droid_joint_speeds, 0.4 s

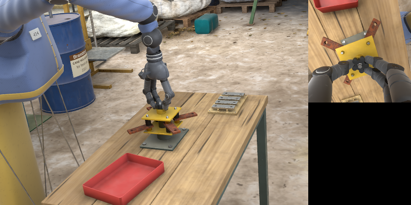R joints 115 39 -126 117 -65 9 24, 679 -221 155, 0 0 -100, -77 64 0, 25, tips 0 -26 176, 15 21 177, -15 21 177. Torso joints 730. Base. Camera 975 -1810 816, -18 91 -37, 98 15 -12

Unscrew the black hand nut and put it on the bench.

[0.00, 0.01, 0.00, 0.00, 0.00, 0.00, 0.00, 0.77, 0.000, -0.034, 0.004, 0.000, 0.028, 0.003, 0.000, 0.028, 0.003, 0.000, 0.000, 0.000, 0.000]
